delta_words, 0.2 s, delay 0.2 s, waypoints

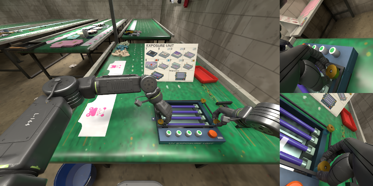R 365 402 238, 0 100 0, 27 0 96, 18, tips 14 22 104, 20 51 105, 6 55 105, -9 36 47, -19 35 43. L 103 402 244, 1 100 0, -83 1 56, 5, tips 5 -33 101, 19 -56 106, 5 -45 103, -8 -36 47, -18 -35 43. Base. Head 0 42. Camera 473, 0 67 74, 100 0 0

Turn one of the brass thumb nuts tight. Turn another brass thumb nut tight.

R up 1 near 2 cw 1 close 15t508527489i498487494m498484493r501499501l500500500 L left 5 up 1 near 8 tipleft 1 close 5t510478491i498520494m499508495r500500500l501501501 B500500500 E499500
